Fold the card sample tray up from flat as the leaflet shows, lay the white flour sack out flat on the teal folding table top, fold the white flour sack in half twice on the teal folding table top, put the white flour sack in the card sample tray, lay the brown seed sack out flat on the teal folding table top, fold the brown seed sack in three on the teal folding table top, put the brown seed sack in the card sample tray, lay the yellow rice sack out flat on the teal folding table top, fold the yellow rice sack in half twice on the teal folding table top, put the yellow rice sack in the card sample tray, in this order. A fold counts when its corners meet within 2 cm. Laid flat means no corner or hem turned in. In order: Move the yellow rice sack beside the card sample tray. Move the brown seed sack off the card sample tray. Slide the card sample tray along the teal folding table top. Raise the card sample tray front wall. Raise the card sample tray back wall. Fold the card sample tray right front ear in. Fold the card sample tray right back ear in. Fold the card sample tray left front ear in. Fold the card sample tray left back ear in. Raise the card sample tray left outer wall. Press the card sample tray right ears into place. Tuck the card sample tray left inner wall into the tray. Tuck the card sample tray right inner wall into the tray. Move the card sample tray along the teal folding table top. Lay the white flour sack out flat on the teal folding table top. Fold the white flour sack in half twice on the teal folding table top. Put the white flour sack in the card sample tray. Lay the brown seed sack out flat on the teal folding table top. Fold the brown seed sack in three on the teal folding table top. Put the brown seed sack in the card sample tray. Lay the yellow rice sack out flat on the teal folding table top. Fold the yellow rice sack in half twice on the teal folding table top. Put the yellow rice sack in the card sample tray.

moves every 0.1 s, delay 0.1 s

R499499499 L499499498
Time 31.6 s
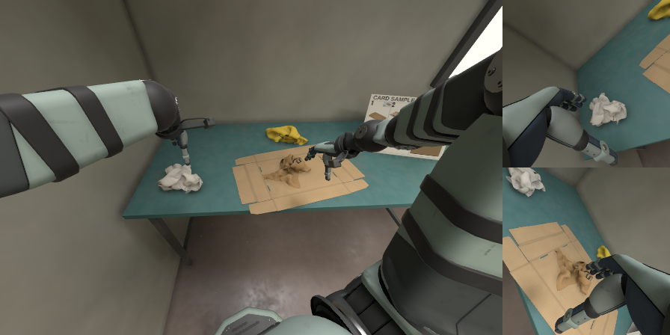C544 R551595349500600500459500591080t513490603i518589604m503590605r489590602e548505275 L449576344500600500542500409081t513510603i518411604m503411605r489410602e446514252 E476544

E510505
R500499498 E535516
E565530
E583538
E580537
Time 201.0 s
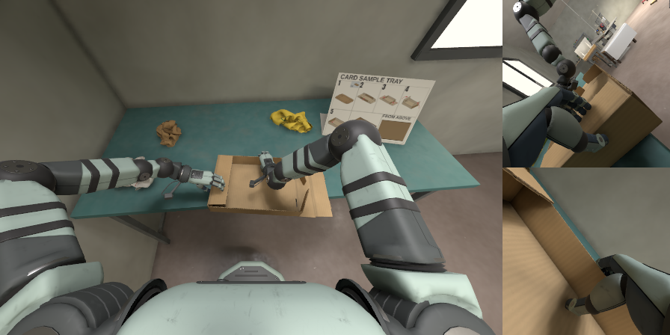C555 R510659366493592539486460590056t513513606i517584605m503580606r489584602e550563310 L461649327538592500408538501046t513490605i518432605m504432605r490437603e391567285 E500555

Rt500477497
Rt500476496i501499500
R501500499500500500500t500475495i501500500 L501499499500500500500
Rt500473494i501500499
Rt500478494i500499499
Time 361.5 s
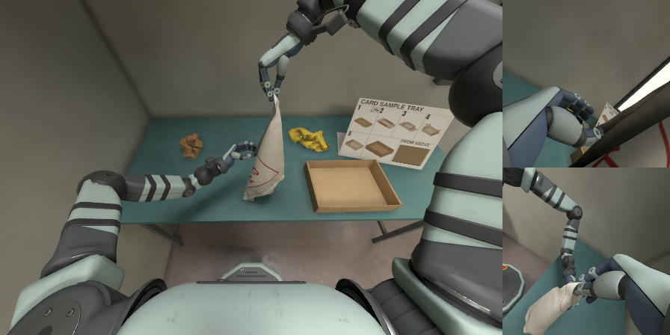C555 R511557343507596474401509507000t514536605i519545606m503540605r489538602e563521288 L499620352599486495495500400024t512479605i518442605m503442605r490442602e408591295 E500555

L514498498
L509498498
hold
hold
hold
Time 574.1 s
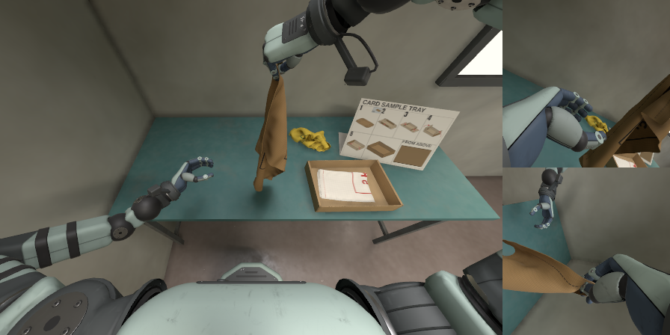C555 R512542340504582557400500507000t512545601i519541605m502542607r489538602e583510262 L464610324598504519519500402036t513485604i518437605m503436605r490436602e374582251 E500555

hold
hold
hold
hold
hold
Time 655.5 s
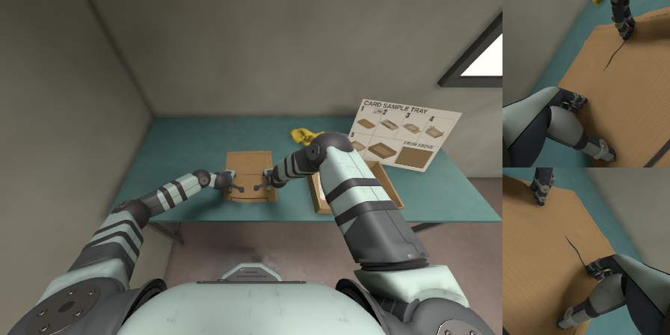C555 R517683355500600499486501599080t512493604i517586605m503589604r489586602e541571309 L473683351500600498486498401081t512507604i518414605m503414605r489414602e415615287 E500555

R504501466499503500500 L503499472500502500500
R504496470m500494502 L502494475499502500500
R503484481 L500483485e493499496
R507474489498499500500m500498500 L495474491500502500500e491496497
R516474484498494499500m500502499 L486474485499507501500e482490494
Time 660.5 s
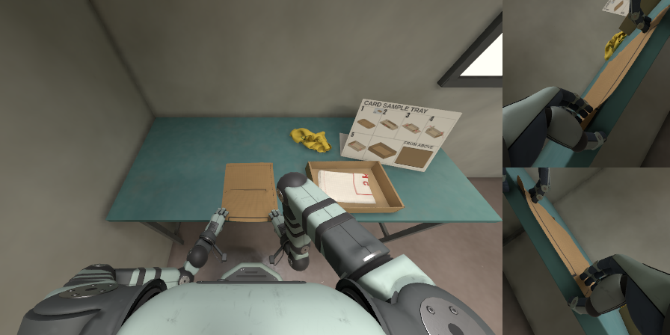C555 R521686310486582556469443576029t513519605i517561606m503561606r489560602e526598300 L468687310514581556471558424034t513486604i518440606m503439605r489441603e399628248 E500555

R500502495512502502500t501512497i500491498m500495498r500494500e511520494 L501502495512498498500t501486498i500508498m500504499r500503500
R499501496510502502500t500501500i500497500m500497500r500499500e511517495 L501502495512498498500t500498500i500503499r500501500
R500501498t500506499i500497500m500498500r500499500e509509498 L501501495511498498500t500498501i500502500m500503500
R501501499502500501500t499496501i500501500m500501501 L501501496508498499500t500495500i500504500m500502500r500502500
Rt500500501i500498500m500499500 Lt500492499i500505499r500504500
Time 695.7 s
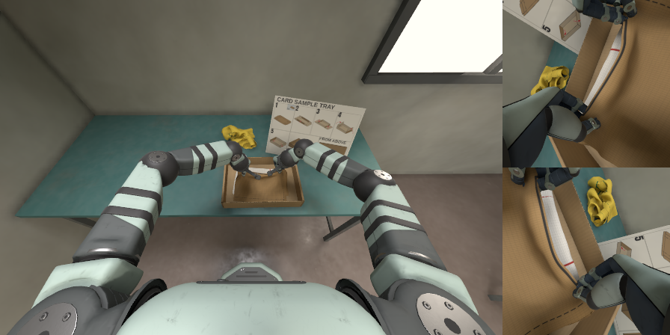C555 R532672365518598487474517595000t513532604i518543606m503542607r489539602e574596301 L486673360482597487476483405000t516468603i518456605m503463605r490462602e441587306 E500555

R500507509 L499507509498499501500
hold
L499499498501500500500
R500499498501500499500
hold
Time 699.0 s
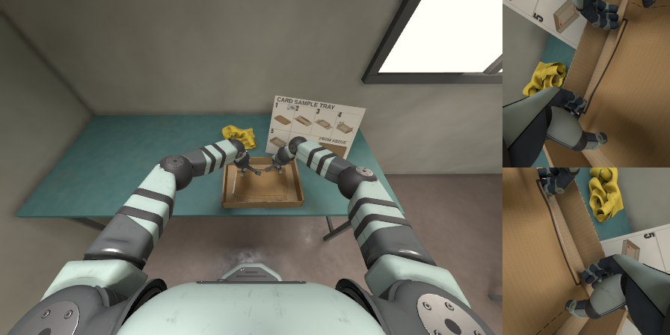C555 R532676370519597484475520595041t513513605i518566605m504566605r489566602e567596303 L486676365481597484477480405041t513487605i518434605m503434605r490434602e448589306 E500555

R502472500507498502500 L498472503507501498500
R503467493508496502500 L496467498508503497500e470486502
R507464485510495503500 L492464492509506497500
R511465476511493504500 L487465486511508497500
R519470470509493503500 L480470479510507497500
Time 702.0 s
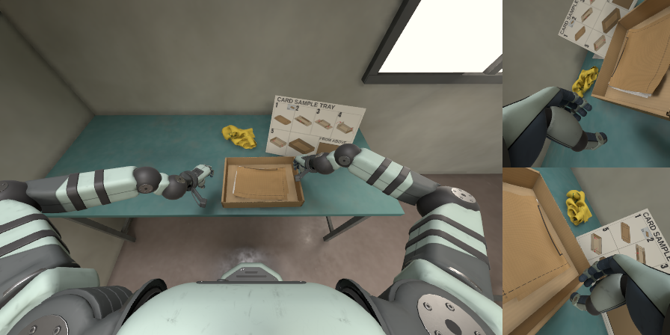C555 R548654354504600496476505597015t513528603i518555604m504557605r489556602e604588285 L452646334493598518459514410041t513487605i518434605m503434605r490434602e385573277 E500555

R472522526492508501500t500503500i500498500
R478531520496505501500t502522491i500487496m500493498e462516519
R485537514t500499500i500500501m500499500e471521509 L501499499
R492534508t500505499i500497500m500497500
R496526504t499487504i500506502m500502501
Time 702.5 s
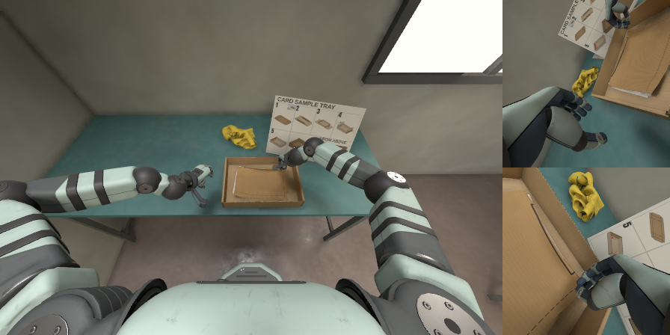C555 R535670365502599486485515598003t513535601i518549604m504552604r489554602e583595299 L452646334493598519459514410041t513487605i518434605m503434605r490434602e385573277 E500555

R499520501
R500515500
R501509500
hold
hold
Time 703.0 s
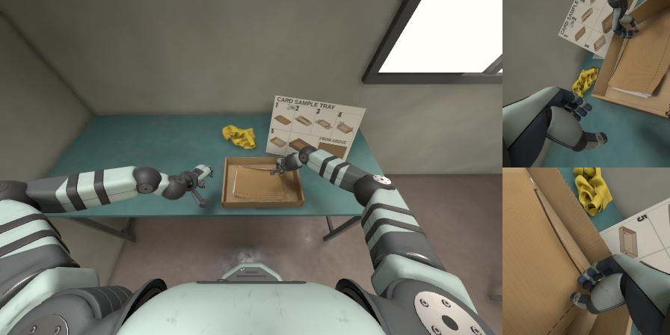C555 R535679366502599487485514598016t513525604i518554605m504553605r489554602e578599299 L452646334493598519459514410041t513487605i518434605m503434605r490434602e385573277 E500555

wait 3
R500499500
hold
R501500500
R501500499
hold
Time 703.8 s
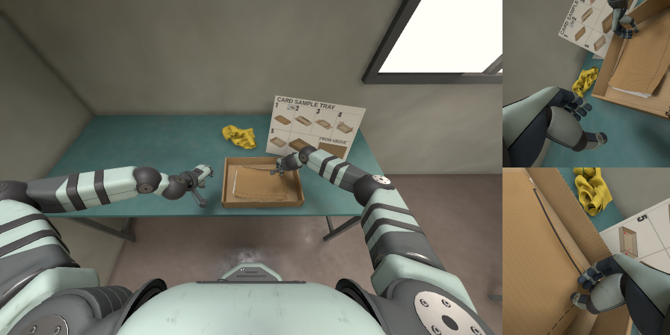C555 R535679367502599487485514598016t513525604i518554605m504553605r489554602e578599299 L452646334493598519459514410041t513487605i518434605m503434605r490434602e385573277 E500555

hold
hold
R501499502
R501499506
R500499507
R501500506
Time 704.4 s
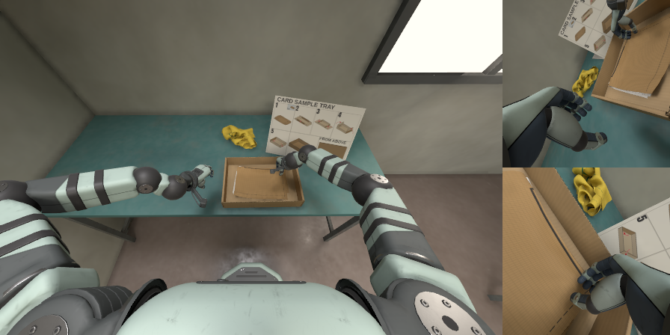C555 R535679369502599487485514598016t513525604i518554605m504553605r489554602e576599300 L452646334493598519459514410041t513487605i518434605m503434605r490434602e385573277 E500555

R501500506
R501499506
R501499506
R501499506
hold
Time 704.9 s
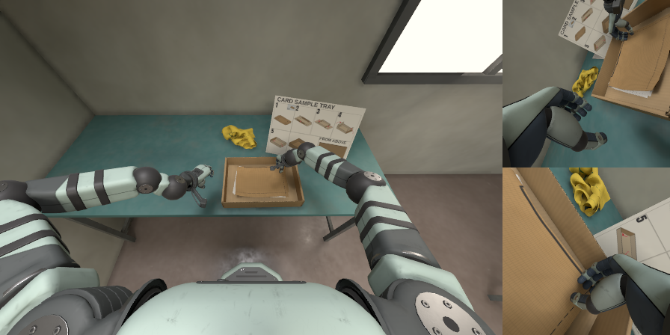C555 R535679372502599487485514598016t513525604i518554605m504554605r489554602e573599301 L452646334493598519459514410041t513487605i518434605m503434605r490434602e385573277 E500555

R501499500
hold
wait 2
R500490499t500496500i500504500m499505500r500504500
R501481499t500493500i500507500m499509500r500507500
R503475496501498500500t500490500i500510500m500512500r500510500e512492499
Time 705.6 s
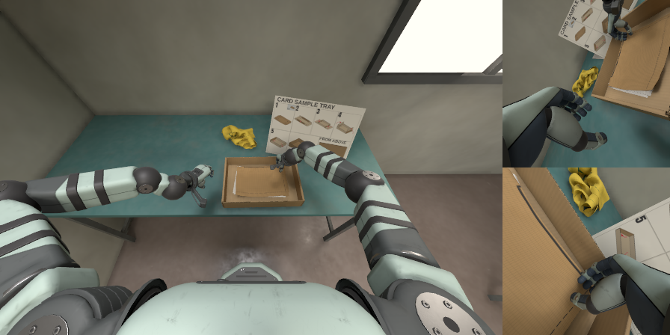C555 R535677373502599487485514598018t512524604i518554605m504554605r489555602e572598302 L452646334493598519459514410041t513487605i518434605m503434605r490434602e385573277 E500555

R506473492503496499500t500491500i500509500m500511500r500508500e520492495
R512468486506494497500m500505500e531489490
R517465480508491497500m500501500
R520469474508491498500m500499500
R522475469508493499500m500499500
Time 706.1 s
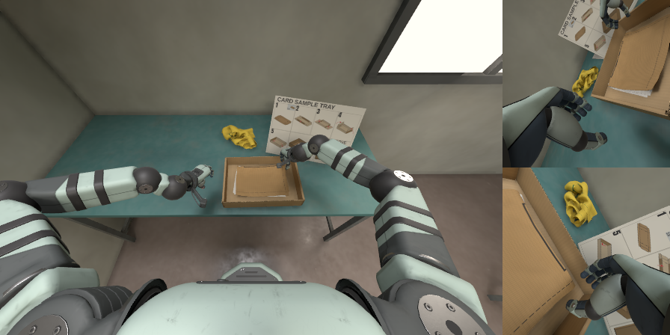C555 R540662368506600496476506597040t512513604i518566605m503567605r489566602e587592297 L452646334493598519459514410041t513487605i518434605m503434605r490434602e385573277 E500555

R523480465507493499500
R523484463506494500500
R524485462506494500500e535494461
R524485462506494500500
R524485462506494500500
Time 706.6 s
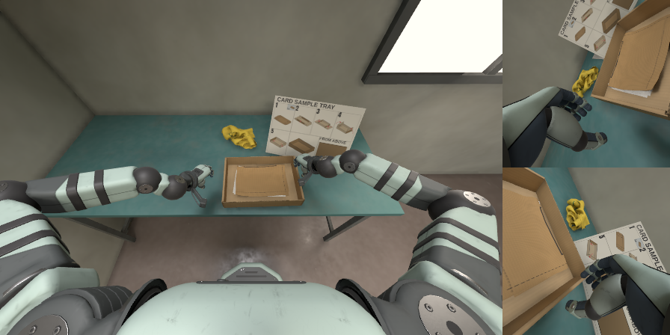C555 R552651351508599510464493593041t512513604i518566605m503566605r489566602e610586279 L452646334493598519459514410041t513487605i518434605m503434605r490434602e385573277 E500555

R522486464505495500500
R513492478503497500500
hold
R499500500
hold
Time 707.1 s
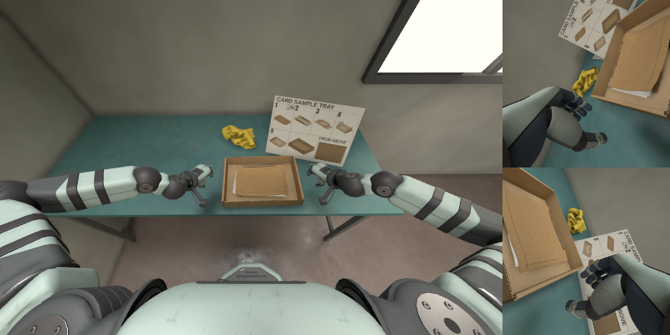C555 R561645338507598519457486589041t512513604i518566605m503566605r489566602e620581263 L452646335493598519459514410041t513487605i518434605m503434605r490434602e384573278 E500555

R498500502t500502500i500498500m500498500r500498500
R488506511496504501500t500505500i500495500m500495500r500494500
R476512522492509502500t500509500i500491500m500492500r500491500
R470515529490511503500t500511500i500490500m500490500r500494500
R469516530490511503500t500504500i500495500m500495500r500494500e463515547
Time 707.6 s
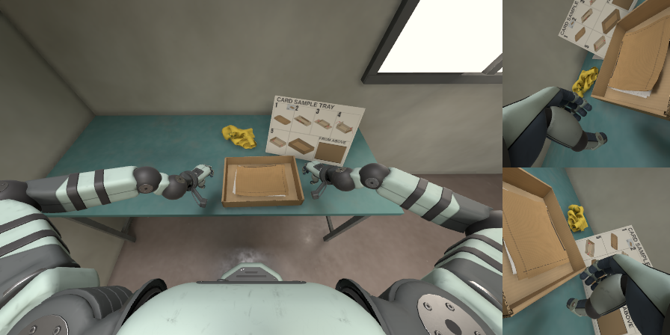C555 R556648343506599512464491593031t512517604i518561605m503561605r489560603e614584273 L452646335493598519459514410041t513487605i518434605m503434605r490434602e384573278 E500555

R470516529491511502500t500503500i500496500m500495500
R471518526491511502500t500502500i500497500m500499500
R475521522493508501500t501514496i500491497m500496498
R479526518495505501500t500501500i500499500m500499500
R484533513498503501500t501504499i500498499m500498500
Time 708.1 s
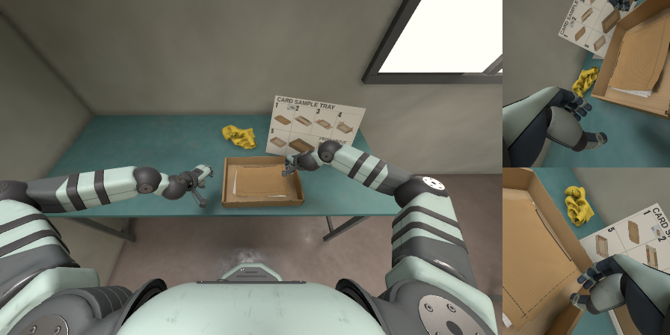C555 R540659357502600493482507598014t513526604i518552605m503554605r489554602e594590294 L452646334493598519459514410041t513487605i518434605m503434605r490434602e385573277 E500555

R488536510t501510496i499494498m500496499
R493530505t500497501i500503500m500501500e484519502
R497520502i500505502m500502501
R500515500
R501512501i500502501
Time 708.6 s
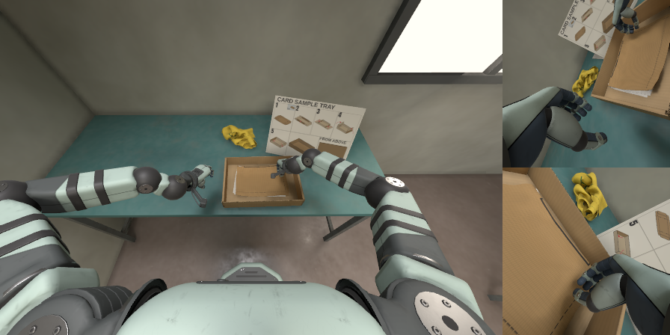C555 R534675362501600491485509598011t513529603i517552605m503553605r489554602e584598297 L452646334493598519459514410041t513487605i518434605m503434605r490434602e385573277 E500555

R501507503
R500502505
R499499507
R499499508
R500499507
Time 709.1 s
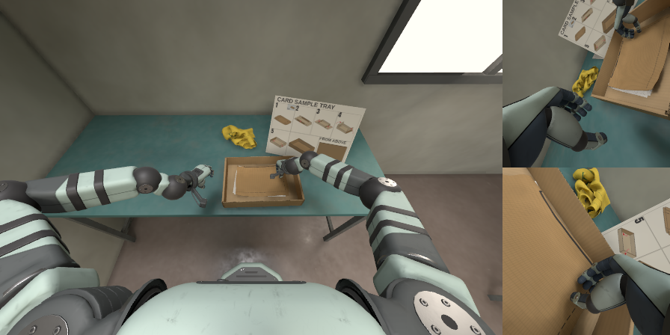C555 R534679365501600492485509598015t513525604i517554606m503554605r489554602e581600298 L452646334493598519459514410041t513487605i518434605m503434605r490434602e385573277 E500555

R500497506
R501490504
R501483500
R503478496501499499500
R507474493502497498500
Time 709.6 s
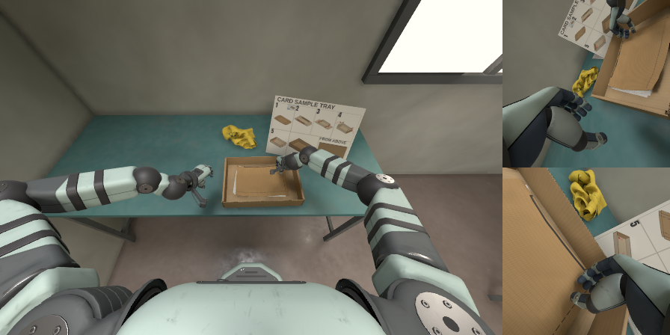C555 R534675368501600492485508598015t513525604i517554606m503554605r489554602e580597299 L452646334493598519459514410041t513487605i518434605m503434605r490434602e385573277 E500555

R513470489503494497500e522488493
R517467484504492497500
R521469479505492497500
R522474475506492498500
R524479470506493499500
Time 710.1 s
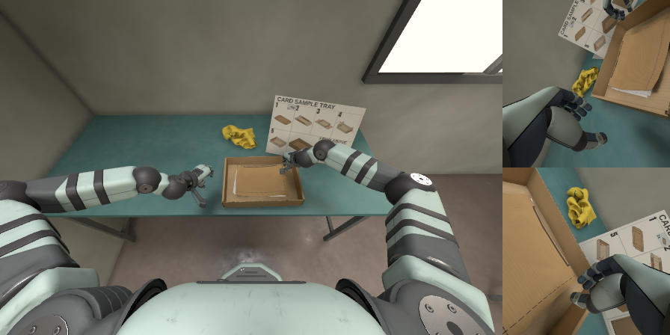C555 R541659362507600499474503597015t513525604i517554606m503554605r489554602e594589294 L452646334493598519459514410041t513487605i518434605m503434605r490434602e385573277 E500555

R525482468506494500500
R525483467506494500500
R525484467506493500500e532494458
R525485467507493500500
R524485469506495500500
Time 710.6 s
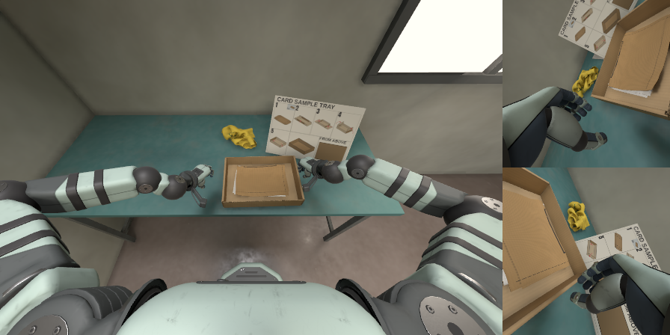C555 R555649346507599512462492592015t513525604i517554606m503554605r489554602e613584275 L452646334493598519459514410041t513487605i518434605m503434605r490434602e385573277 E500555

R514490480504497500500
hold
hold
hold
hold
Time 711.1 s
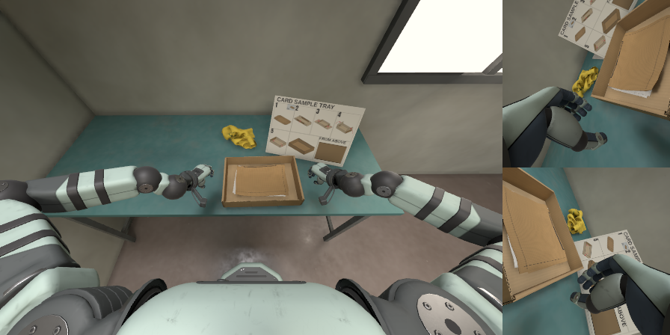C555 R561645338507598519457486589015t513525604i517554606m503554605r489554602e620581263 L452646335493598519459514410041t513487605i518434605m503434605r490434602e385573278 E500555

hold
Rt503501500i500504500m500501500
Rt522510498i501521501m500510503r500504501
Rt538526488i503546492m500536503r499522502
Rt538540474i504555481m500559491r497546495
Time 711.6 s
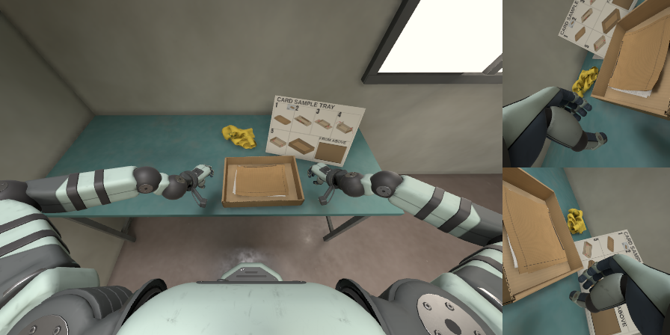C555 R561645338507598519457486589018t519527605i518560606m503556606r489555603e620581263 L452646334493598519459514410041t513487605i518434605m503434605r490434602e385573277 E500555

Rt518547464i504541479m501556482r497555483
Rt497540467r497544477
Rt493523480i501507493m501518486
Rt496508493i499500501m500507493
Rt498494505i495484513m499485509r500495504
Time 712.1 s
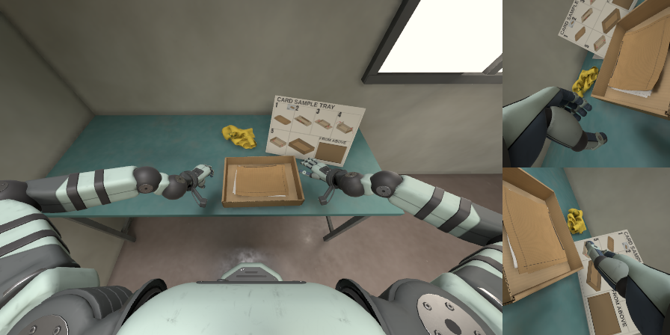C555 R561645338507598519457486589024t552584564i522617586m504624591r485619584e620581263 L452646334493598519459514410041t513487605i518434605m503434605r490434602e385573277 E500555

Rt493481512i492456522m499443515r502463519
Rt484470510i494435517m501418489r505426505
Rt474463501i497442506m502433465r506424468
Rt476471495i500463497m503468464
Rt483481494i500485497r502486471
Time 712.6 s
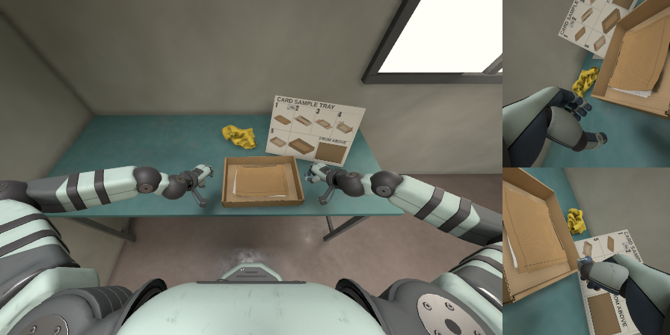C555 R561645338507598519457486589000t535558574i514556608m504544584r490547588e620581263 L452646334493598519459514410041t513487605i518434605m503434605r490434602e385573277 E500555

Rt492493496m500498494
Rt497497499i501496499m500500495r500500495
R494503507501502502500t499499499i500498499m500500496r500501496
R484510521504505505500t499499499
R476515531507508507500t499499499
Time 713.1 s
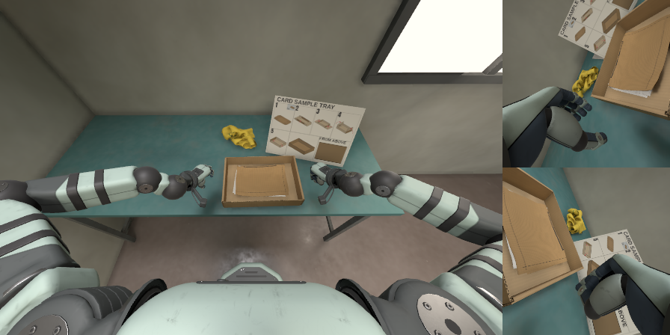C555 R560646340506598519459485590000t519538568i514541605m505537563r492534557e619582264 L452646334493598519459514410041t513487605i518434605m503434605r490434602e385573278 E500555

R474516534508509508500i500501501
R474516533508509508500
R475516532508509508500i500501500
R476519531507508507500e473528522
R480523530505505505500e471527520
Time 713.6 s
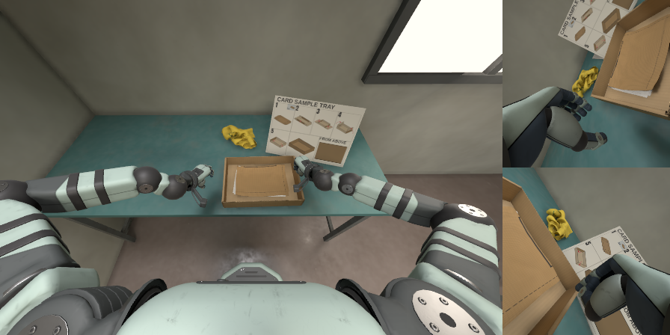C555 R546655358496595532476468592000t518537567i515540604m505537562r492534556e609593278 L452646334493598519459514410041t513487605i518434605m503434605r490434602e385573277 E500555

R483529529503503503500i500499500e470524519
R486534527i500498500e468522519
R490532522i500499500e470519515
R494527514i500501500
R497521507
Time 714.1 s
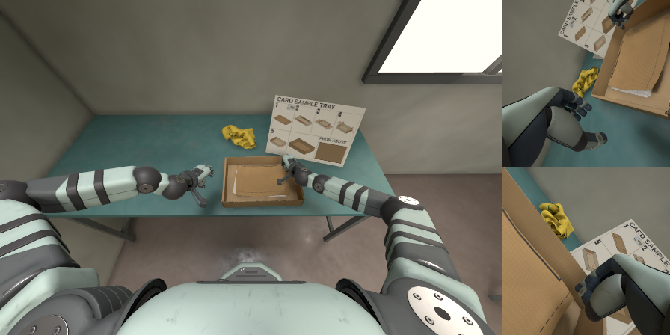C555 R538671373493593536483463591000t518537567i515539604m505537562r492534556e593606287 L452646334493598519459514410041t513487605i518434605m503434605r490434602e385573277 E500555

R499516503
R500512502
R500508503i500501500
R500506503
R500504504i500501500
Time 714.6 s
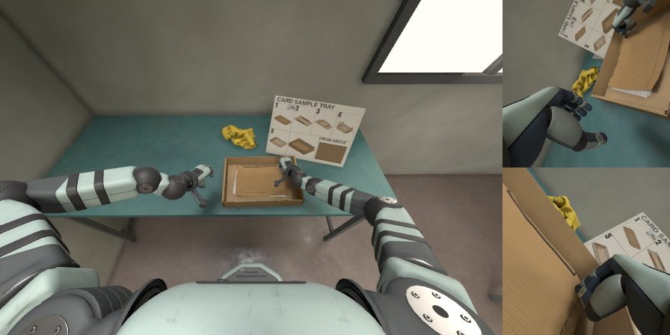C555 R537680376493593537483463591000t518537567i515538604m505537562r492534556e586610289 L452646334493598519459514410041t513487605i518434605m503434605r490434602e385573277 E500555

R501502504i500501500
R501501505
R500500505
R499500505
R500500504i499502501
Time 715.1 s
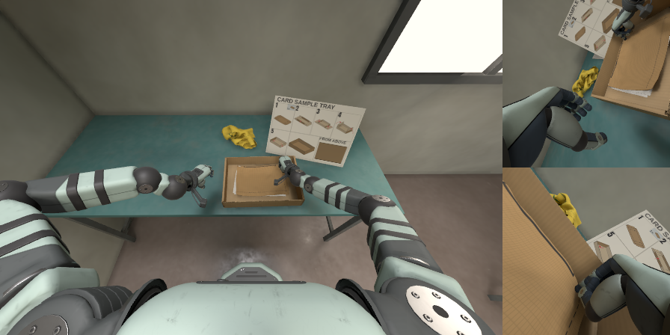C555 R537682379493593537482463591000t518537567i515537604m505537562r492534556e583611290 L452646334493598519459514410041t513487605i518434605m503434605r490434602e385573277 E500555

R500499502i500501500
Ri500501501
hold
hold
R501490498i499502501
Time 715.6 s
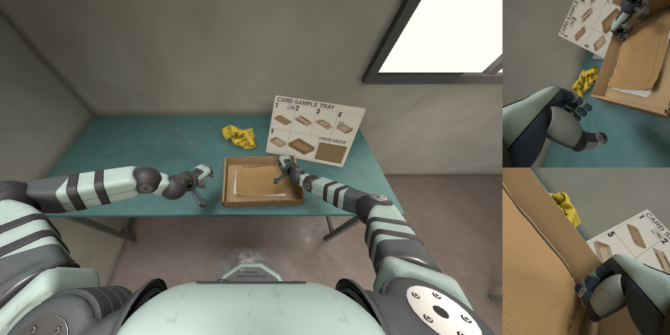C555 R537682381493593537483463591000t518537567i515538604m505536562r492534556e582611291 L452646334493598519459514410041t513487605i518434605m503434605r490434602e385573277 E500555

R501480496
R503473491499499499500e518488496
R504470485497498498500e523485494
R507465478495497496500e527479493
R510464473494496494500
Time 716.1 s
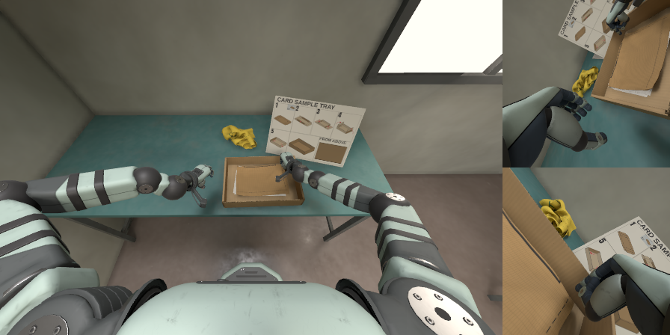C555 R538671377494594535481465592000t518537567i515540604m505537562r492534556e590605289 L452646334493598519459514410041t513487605i518434605m503434605r490434602e385573277 E500555

R514466469494495494500
R518471466494495495500
R522477463495494495500
R524481462496494495500e527484474
R525483461496494496500
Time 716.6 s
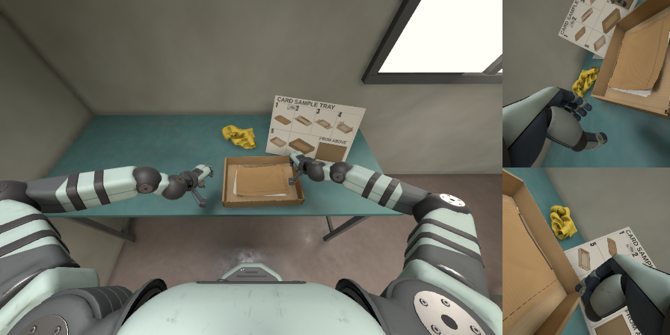C555 R546655360501597525470476592000t518537567i515540604m505537562r492534556e606592281 L452646334493598519459514410041t513487605i518434605m503434605r490434602e385573277 E500555

R526484461496494496500
R526484461496494496500
R524486464496494496500
R515491477
hold
